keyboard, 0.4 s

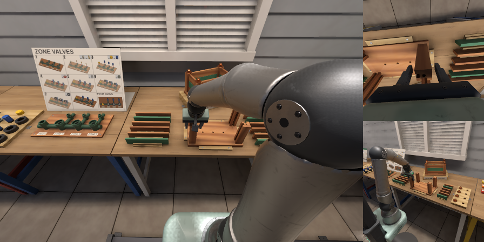R 60 490 456, 0 97 25, -100 0 2, 58. Base. Camera 1446, 0 71 71, 100 0 0

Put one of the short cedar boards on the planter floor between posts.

> d37 r82 w2 k2 e9
